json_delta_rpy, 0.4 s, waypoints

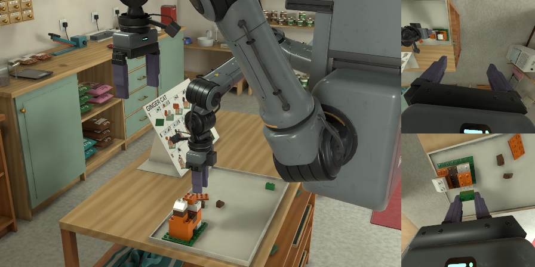R 447 -40 158, 0 0 -100, 14 -99 0, 30. L 440 230 533, 0 0 -100, 0 100 0, 94. Base. Camera -202 997 831, 49 -78 -38, -85 -53 0

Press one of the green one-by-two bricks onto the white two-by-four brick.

{"right": {"position": {"x": 0.0, "y": 0.0, "z": -12.0}, "grip": 0.00}, "left": {"position": {"x": -0.7, "y": -0.1, "z": -0.8}}, "base": {"forward": -0.2, "left": 0.3, "turn_left": 0.0}}
